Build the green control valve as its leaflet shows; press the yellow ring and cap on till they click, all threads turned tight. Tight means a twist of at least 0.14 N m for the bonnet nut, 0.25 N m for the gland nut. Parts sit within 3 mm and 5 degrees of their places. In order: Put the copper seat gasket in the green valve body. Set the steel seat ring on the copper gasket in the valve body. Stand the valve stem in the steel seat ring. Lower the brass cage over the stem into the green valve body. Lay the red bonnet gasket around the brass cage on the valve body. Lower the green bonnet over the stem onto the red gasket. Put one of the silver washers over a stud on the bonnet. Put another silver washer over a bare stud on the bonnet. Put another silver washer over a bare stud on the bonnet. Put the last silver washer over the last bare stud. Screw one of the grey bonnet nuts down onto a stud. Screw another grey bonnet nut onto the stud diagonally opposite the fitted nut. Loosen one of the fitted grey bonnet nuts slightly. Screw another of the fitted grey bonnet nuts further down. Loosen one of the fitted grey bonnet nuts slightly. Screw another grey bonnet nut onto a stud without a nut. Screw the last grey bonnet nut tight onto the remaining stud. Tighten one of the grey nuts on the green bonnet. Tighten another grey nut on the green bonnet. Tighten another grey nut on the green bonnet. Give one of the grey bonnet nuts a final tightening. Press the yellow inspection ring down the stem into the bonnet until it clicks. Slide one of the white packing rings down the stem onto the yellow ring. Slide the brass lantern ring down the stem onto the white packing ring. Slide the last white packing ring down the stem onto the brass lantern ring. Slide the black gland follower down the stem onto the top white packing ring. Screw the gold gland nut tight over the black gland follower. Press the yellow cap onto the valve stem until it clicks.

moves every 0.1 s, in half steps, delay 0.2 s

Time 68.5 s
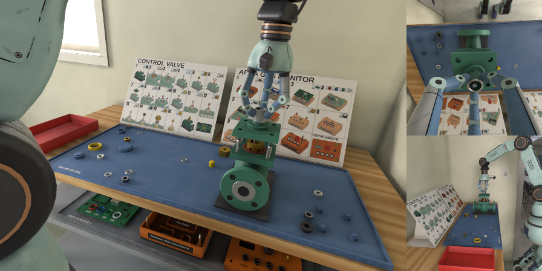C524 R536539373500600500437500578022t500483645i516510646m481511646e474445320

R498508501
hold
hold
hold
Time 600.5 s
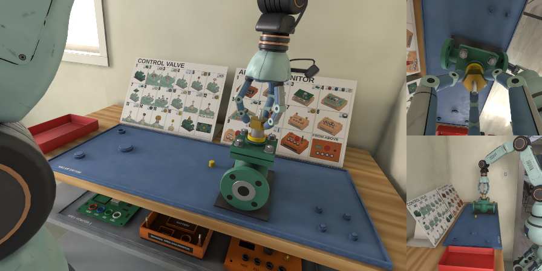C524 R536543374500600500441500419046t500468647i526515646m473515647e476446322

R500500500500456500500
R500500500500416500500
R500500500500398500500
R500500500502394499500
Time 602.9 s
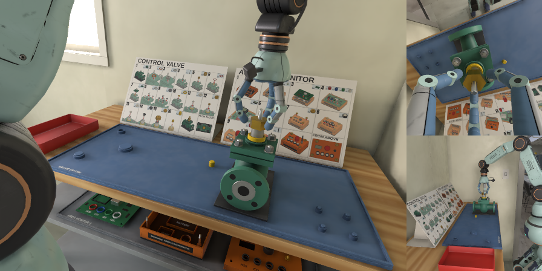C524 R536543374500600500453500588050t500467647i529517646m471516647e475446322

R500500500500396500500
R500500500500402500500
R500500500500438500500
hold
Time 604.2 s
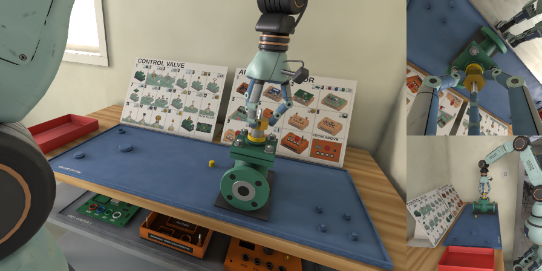C524 R536543374500600500401500511038t500474647i524514646m476513647e476447322

Rt500503499i497498499m504498499
Rt500510496i490494495m511493495
Rt500517493i483490491m518490490
R500500500500524500500t500518492i481489490m520488489
R500500500500566500500
R500498500500594500500
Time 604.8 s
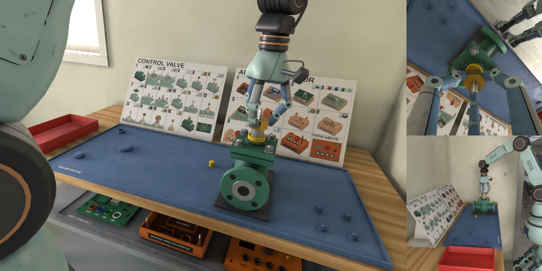C524 R536543374500600500401500512033t500476646i521512646m479512646e476447322

R500498500500604500500
R500498500500606500500
R500498500500606500500
R500498500498604501500
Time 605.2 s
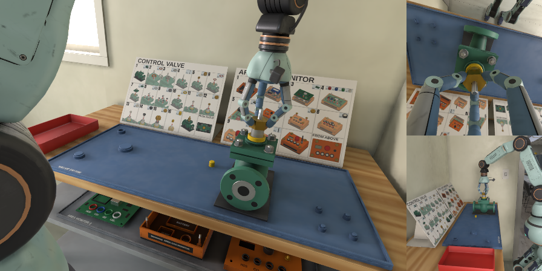C524 R536543374500600500426500568032t500476646i521512646m479512646e476446322

R500498500498606501500
R500498500500606500500
R500498500499606498500
R500498500498606501500
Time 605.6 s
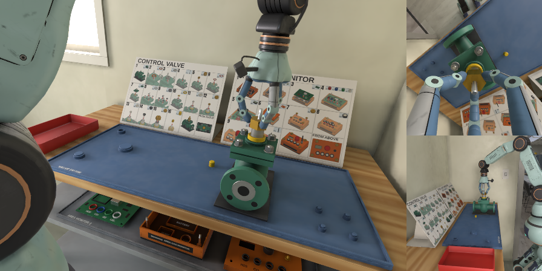C524 R536543374500600500498500600032t500476646i521512646m480512646e476447322

R500498500500606500500
R500498500500606500500
R500498500500606500500i480490490m518487490
R500498500498604501500
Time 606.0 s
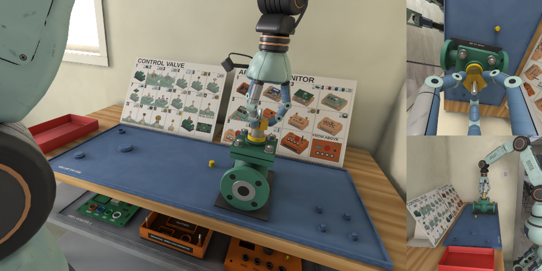C524 R536543374500600500571500571032t500476646i521512646m480512646e476446322

R500498500498604501500
R500498500500606500500
R500498500499606498500
R500498500499606498500
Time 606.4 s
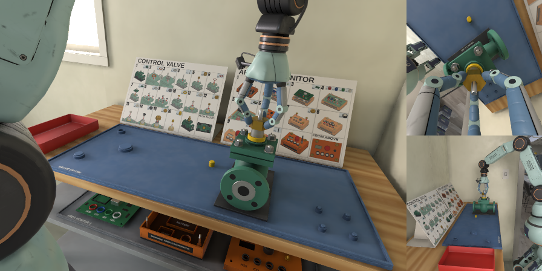C524 R536543374500600500600500498032t500476646i521512646m479512646e476447322

R500498500500604500500
R500498500500606500500
R500498500498608501500
R500498500500604500500
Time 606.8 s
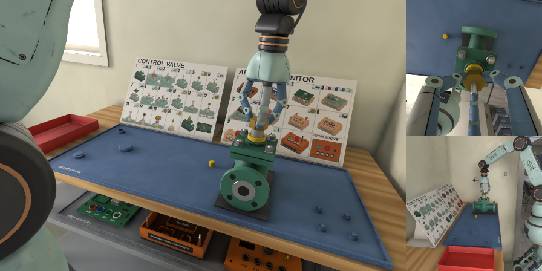C524 R536543374500600500568500427032t500476646i521512646m479512646e475446322

R500498500500606500500
R500498500500606500500
R500498500498608501500
R500496500498582501500t500508497i490494496m510493496
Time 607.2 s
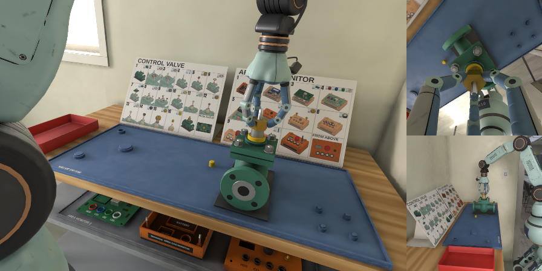C524 R536543374500600500494500400032t500476646i521512646m479512646e475446322

R500496500500538500500t500499500i499500500m501500500
Rt500498500i502501500m498501500
Rt500496500i503502500m497502500
R500500500500500500500t500493500i506503500m494503500
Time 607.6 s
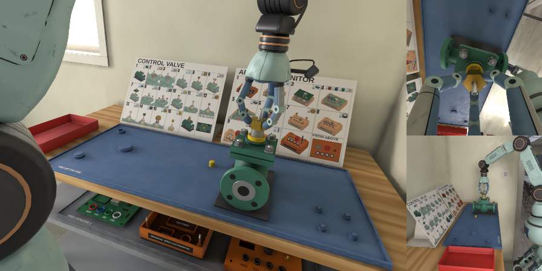C524 R536543374500600500441500419034t500475647i522513646m478513647e476447322

Ri506503500m494503500
Ri504502500m496502500
hold
R500500500500476500500
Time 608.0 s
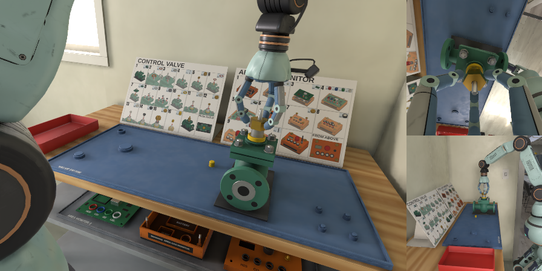C524 R536543374500600500440500420047t500468647i527516646m473516647e475446322

R500502500500434500500
R500502500500404500500
R500502500500396500500
R500500500500396500500
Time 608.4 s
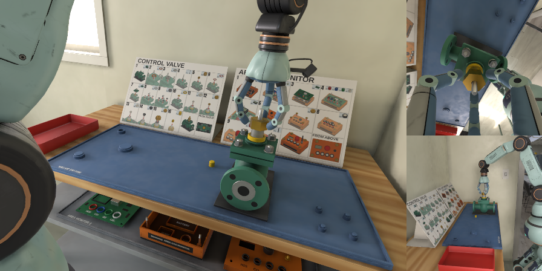C524 R536543374500600500461500408050t500467647i529517646m471516647e476446322

R500500500502394499500
R500500500503396501500
R500500500500396500500
R500500500500394500500
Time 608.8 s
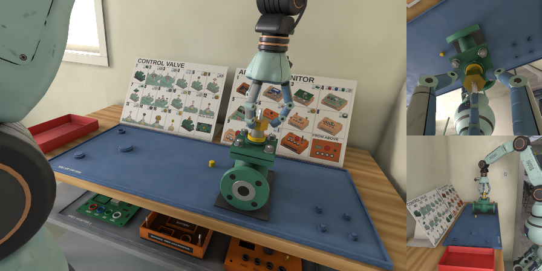C524 R536543374500600500540500408050t500467647i529517646m471516647e475446322

R500500500500394500500
R500500500500396500500
R500500500501394502500
R500500500501394502500
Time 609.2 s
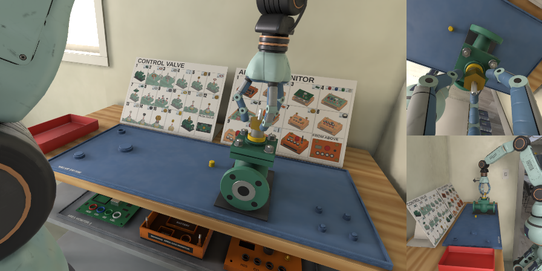C524 R536543374500600500593500464050t500467647i529517646m471516647e475446322

R500500500500396500500
R500500500502396499500
R500500500502396499500
R500500500500396500500
